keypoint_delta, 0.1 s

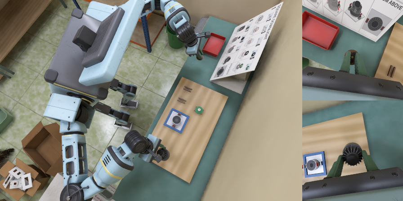R -42 908 28, 43 88 -19, -44 3 -90, 50. L 195 925 567, 48 87 -13, -26 0 -97, 13. Base. Camera 1025, -9 95 31, 100 10 0

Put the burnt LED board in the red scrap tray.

R500500500495500491504499509 L533506535510498523500498499 B500500500
